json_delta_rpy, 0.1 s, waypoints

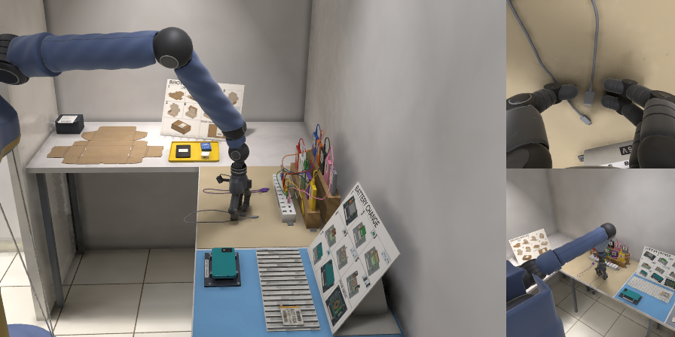R 232 -970 3, 3 -1 -100, 98 -17 3, 37, tips 0 -32 159, 15 28 160, -15 28 160. Base. Camera -1538 -1182 1012, 91 8 -42, 10 -99 3

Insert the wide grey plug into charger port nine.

{"arm": {"position": {"x": 2.2, "y": 0.6, "z": -1.9}, "rotation": {"roll": 0.2, "pitch": 0.0, "yaw": -0.7}, "grip": 0.24, "thumb": {"thumb_x": 0.0, "thumb_y": -0.4, "thumb_z": 1.1}, "index": {"index_x": 0.0, "index_y": 0.1, "index_z": 0.2}, "middle": {"middle_x": 0.0, "middle_y": 0.1, "middle_z": -0.1}}, "base": {"forward": 0.1, "left": 0.0, "turn_left": 0.0}}
